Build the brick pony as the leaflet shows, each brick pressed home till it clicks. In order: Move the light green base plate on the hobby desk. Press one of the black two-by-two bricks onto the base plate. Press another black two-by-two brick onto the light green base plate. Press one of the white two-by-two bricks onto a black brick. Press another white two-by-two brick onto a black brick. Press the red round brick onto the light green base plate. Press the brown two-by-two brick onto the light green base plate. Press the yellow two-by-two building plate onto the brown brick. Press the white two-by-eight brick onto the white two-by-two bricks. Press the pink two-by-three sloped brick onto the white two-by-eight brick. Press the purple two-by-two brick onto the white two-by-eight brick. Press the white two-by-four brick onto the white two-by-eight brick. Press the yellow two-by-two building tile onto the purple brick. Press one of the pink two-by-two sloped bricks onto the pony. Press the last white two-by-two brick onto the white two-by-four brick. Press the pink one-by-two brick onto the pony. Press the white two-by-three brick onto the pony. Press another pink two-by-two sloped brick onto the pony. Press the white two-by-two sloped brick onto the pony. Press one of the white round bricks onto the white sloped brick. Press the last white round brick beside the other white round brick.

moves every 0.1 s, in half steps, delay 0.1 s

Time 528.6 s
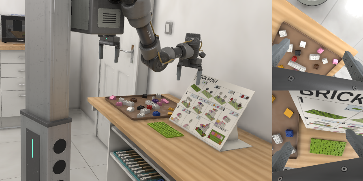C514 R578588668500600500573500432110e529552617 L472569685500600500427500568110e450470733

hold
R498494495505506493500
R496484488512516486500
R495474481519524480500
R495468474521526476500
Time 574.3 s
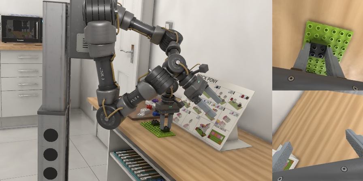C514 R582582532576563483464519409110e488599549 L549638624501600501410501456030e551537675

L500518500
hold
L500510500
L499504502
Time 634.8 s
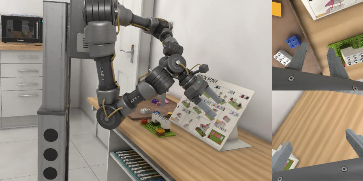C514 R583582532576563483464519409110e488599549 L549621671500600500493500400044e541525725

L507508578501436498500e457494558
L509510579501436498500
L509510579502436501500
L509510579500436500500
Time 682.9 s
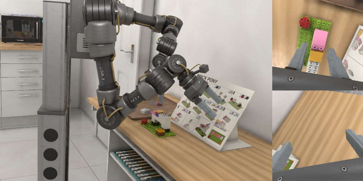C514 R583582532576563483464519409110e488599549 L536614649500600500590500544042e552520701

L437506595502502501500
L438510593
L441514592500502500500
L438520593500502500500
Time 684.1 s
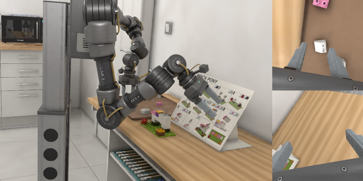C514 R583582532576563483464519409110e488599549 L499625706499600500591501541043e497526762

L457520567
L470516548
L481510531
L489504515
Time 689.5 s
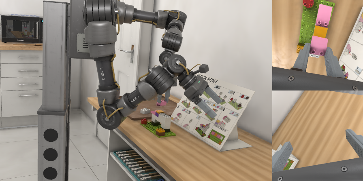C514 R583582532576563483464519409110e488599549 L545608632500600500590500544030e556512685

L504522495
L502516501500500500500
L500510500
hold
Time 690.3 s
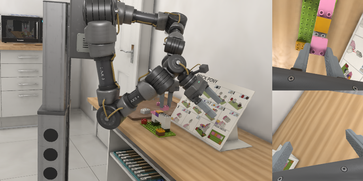C514 R583582532576563483464519409110e488599549 L547612629500600500589500545030e556515682

hold
L499498502
hold
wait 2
L499508502
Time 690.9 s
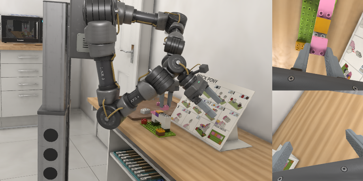C514 R583582532576563483464519409110e488599549 L547612629500600500589500545030e556515682

L499514502
L499518502
L499518502
L499518502
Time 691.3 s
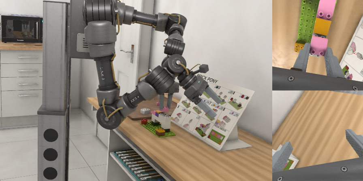C514 R583582532576563483464519409110e488599549 L547615630500600500589500545030e556516682

L499516502
L499512502
L497508501
L498510499
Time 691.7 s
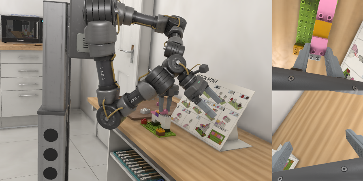C514 R583582532576563483464519409110e488599549 L547618630500600500589500545030e556519682

L500514500
L500516500
L500520500
L500516500
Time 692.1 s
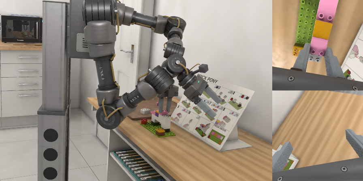C514 R582582532576563483464519409110e488599549 L547619630500600500589500545030e556520682

hold
L500508500
L500502500
hold
hold
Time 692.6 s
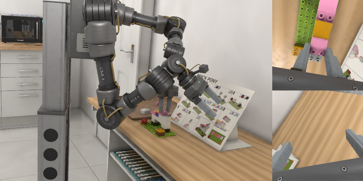C514 R583582532576563483464519409110e488599549 L547619630500600500589500545030e556520682

hold
L500500500500500500510
L500500500500500500508
hold
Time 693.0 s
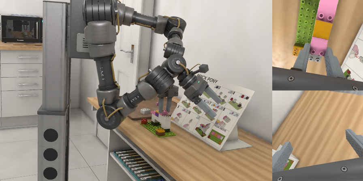C514 R583582532576563483464519409110e488599549 L547619630500600500589500545030e556520682

hold
L499490502
L499472502
L501460520500496500500
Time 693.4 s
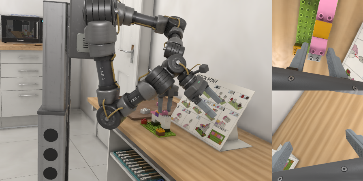C514 R583582532576563483464519409110e488599549 L547618630500600500589500545038e556520682

L502458548500490500500
L502470581500486500503e492466579
L502486600500482500500
L503498609500480500505
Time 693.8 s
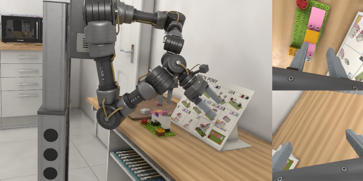C514 R583582532576563483464519409110e488599549 L547610641500600500586500551041e555514692

L504502612499480502500
L503504609500480500500
L502508611502480501500e453496598
L501510608502480501500e449496594
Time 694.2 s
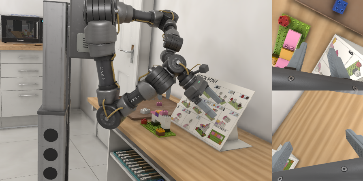C514 R583582532576563483464519409110e488599549 L548611664500600500577500563043e548512715

L503512609500480500500e441498592
L503514609500480500500e438496589
Re501502498 L503516609500480500500
L504516607500480500500
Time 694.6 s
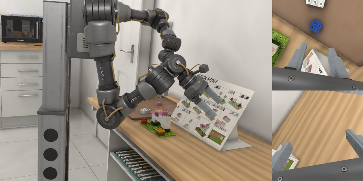C514 R583582532576563483464519409110e488599549 L549614687500600500568500574043e537511734

L503518609500480500500
L501518608502480501500
L503518609502480501500
L503518609500480500500
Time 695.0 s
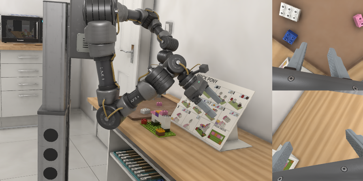C514 R583582532576563483464519409110e488599548 L550617709499600500556500583043e523512748

L504518607501480498500e445498538
L503518609501478498500e453498530
L504516607500480500500
L504516607500480500500e459516522
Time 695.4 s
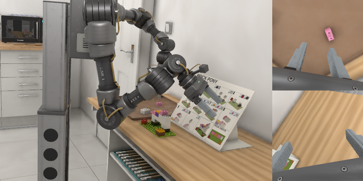C514 R583582532576563483464519409110e488599549 L551621732500600500544500590043e512512756

L502518607502480501500
L501518608502480501500
L503518609501480498500
L504518607501480498500
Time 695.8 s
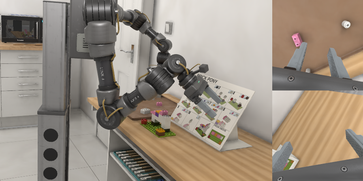C514 R583582532576563483464519409110e488599549 L551625754499600500531501595043e505515760

L503518609502478501500
L504516606502480501500
L505516599501482498500
L504514584501484498500
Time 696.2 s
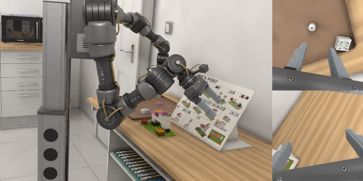C514 R583582532576563483464519409110e488599549 L552628776499600500517501599043e506520759

L501510565502488501500
L501506544502492501500
L501502529503494499500
L500502515
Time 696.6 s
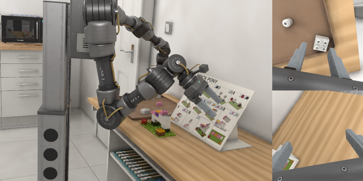C514 R583582532576563483464519409110e488599549 L553630788499600500509500600043e512526754

L500500506
L499500502500500500500
hold
hold
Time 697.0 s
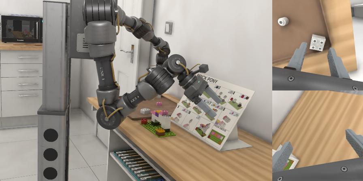C514 R583582532576563483464519409110e488599549 L553631790500600500508500600043e512527754

L501520498500498500500
L503538499
L503542499
L502532501e515532478
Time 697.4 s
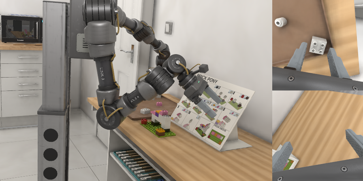C514 R582582532576563483464519409110e488599549 L553635789500600500507500600043e514531751

L500520500e509518489
hold
hold
L500500500500500500460
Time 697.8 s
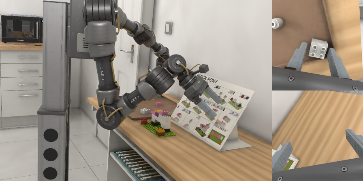C514 R583582532576563483464519409110e488599548 L553639789500600500507500600043e516536748

L500500500500500500460
L500500500500500500460
hold
L500500500500500500469
hold
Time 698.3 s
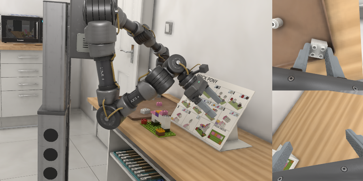C514 R583582532576563483464519409110e488599548 L553639790500600500507500600030e516536748

hold
hold
L500474500
L500448496
L498430473500504500500
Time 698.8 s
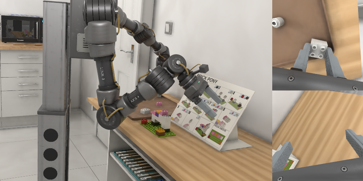C514 R583582532576563483464519409110e488599548 L553636790500600500507500600030e515534749

L499430445499510502500
L499448418499516502500
L499470398497518501500e467456523
L499484387498520499500e481468516
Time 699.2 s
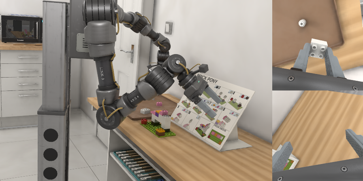C514 R582582532576563483464519409110e488599548 L553624777500600501515500599030e507519758

L499486387498520499500
L499484387500520500500
L499484387499520502500
L499484385497520501500
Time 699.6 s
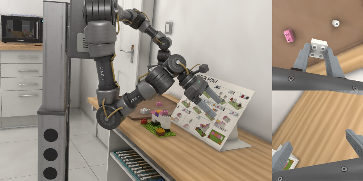C514 R583582532576563483464519409110e488599548 L552621754500600501529499596030e504514761

L499486387497520501500
L501484388500520500500e533494483
L498484389500520500500e547492474
L498484389500520500500
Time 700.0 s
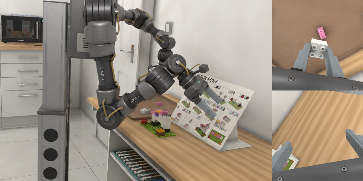C514 R583582532576563483464519409110e488599548 L552617731500600500542500591030e509513758

L499484387499520502500
L499484387499520502500
L500486390498520499500
L500486390498520499500e567496443
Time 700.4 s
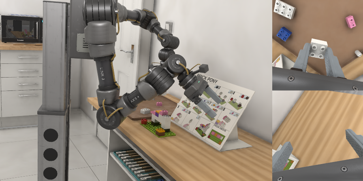C514 R583582532576563483464519409110e488599549 L551614708500600500554500584030e520513751

L499484387500520500500e572494435
L499482387500520500500
L498484389499520502500
L500486390499520502500
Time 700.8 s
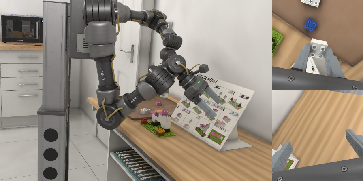C514 R583582532576563483464519409110e488599549 L551611685500600500566500575030e534513738

L499488387500520500500
L499488387500520500500e559498399
L499490387500520500500e552496398
L499492385498520499500e545498395
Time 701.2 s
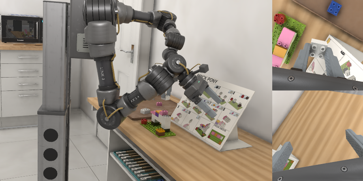C514 R583582532576563483464519409110e488599549 L551608662500600500576500565030e546513719

L499496387498520499500
L499498387500520500500
L499500392500520500500
L498500400500518500500
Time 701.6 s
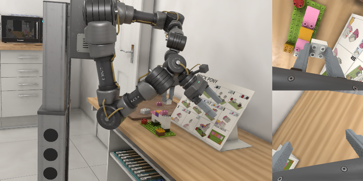C514 R583582532576563483464519409110e488599549 L550608639500600500585500553030e554514696

L499502418498516499500
L500510448498510499500
L499518476
L500520494e499510487
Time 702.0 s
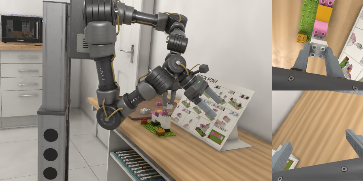C514 R583582531576563483464519409110e488599549 L550609624500600500589500545030e556516679

L500518500
L502510501
L500504500
hold
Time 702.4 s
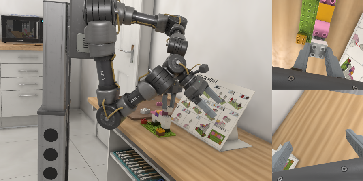C514 R583582532576563483464519409110e488599548 L550612623500600500589500545030e556518678

hold
L498506504500502500500
L497514503
L497518503
L498518504
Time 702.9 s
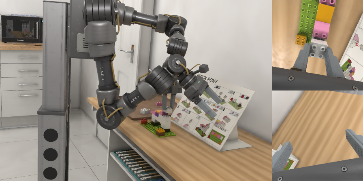C514 R583582532576563483464519409110e488599548 L550614624500600500590500544030e556519678

L498518504
L499516502
L500512500
L500508500
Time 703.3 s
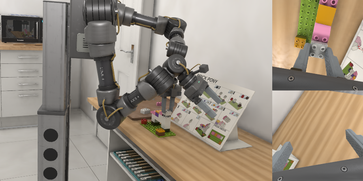C514 R583582532576563483464519409110e488599548 L549617624500600499590500544030e556522678

L498512499
L498514499
L500516500
L500520500
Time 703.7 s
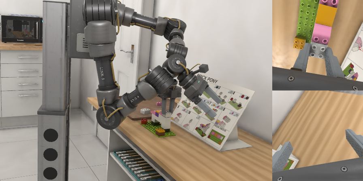C514 R582582532576563483464519409110e488599548 L550619624500600500590500545030e555523678

hold
L500516500500500500500
L500510500
L500502500
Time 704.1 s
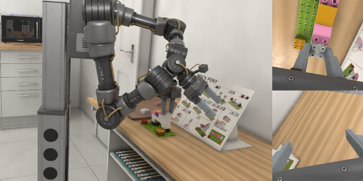C514 R582582532576562483464519409110e488599548 L550619624500600500590500545030e555523678

hold
hold
hold
L500502500500500500510
L500502500500500500508
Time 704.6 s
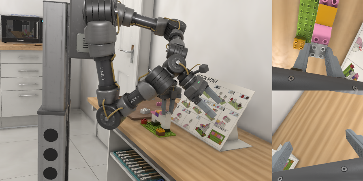C514 R583582532576563483464519409110e488599548 L550619624500600500590500545030e555523678

hold
hold
L499496502
L499478502
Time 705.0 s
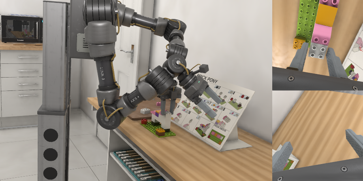C514 R583582532576563483464519409110e488599548 L550620624500600500590500545038e555523678

L499460508500504500500
L500454537500518500500e505456536
L499462571500534500495e501452567
L500478600499546502500
